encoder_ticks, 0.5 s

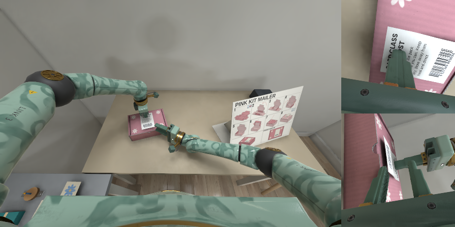R joints 40 22 -87 78 45 26 -102, 445 74 96, 47 88 -5, 6 2 100, 32. L joints 89 17 -124 64 120 -66 -12, 540 156 81, 0 0 -100, -96 -26 0, 0. Torso joints 406. Base. Head 0 52. Camera 118 0 637, 62 0 -78, 1 -100 0
2508,2298,1062,2935,2558,2340,884,32,3062,2239,640,2777,3419,1296,1915,0,406,0,0,2048,2052,2637

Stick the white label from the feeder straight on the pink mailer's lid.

2543,2406,1029,3020,2566,2367,900,40,3089,2262,625,2865,3390,1313,1971,0,406,0,0,2048,2052,2637
